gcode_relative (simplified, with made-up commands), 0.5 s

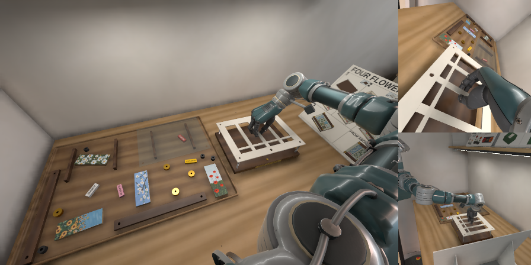R 325 -538 78, -1 0 -100, 40 92 -1, 11, tips 15 34 125, 23 59 126, 6 60 125, -10 41 59, -22 40 53. Base. Head -38 46. Camera 114 -56 562, 55 -42 -72, -61 -79 0

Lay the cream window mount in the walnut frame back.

G91 G1 X-4.3 Y4.6 Z-5.3 A0.2 B0.3 C-0.5 S0.0
